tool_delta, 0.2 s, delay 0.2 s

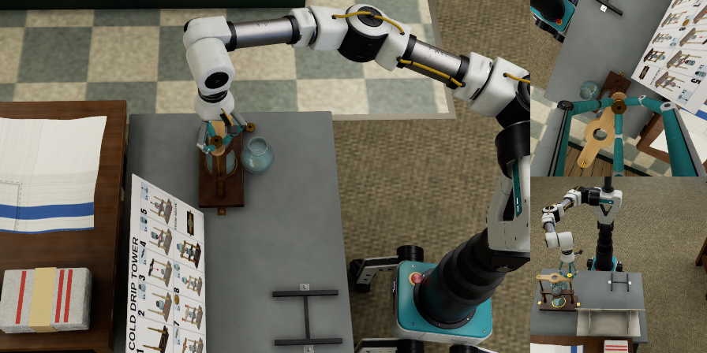R -74 1288 720, 0 100 0, -100 0 0, 22, tips 0 -17 198, 15 9 199, -16 9 199. Camera 1614, 3 90 44, 100 -3 0

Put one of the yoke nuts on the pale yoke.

R501499508500500500485t500515496i479489492m520488492
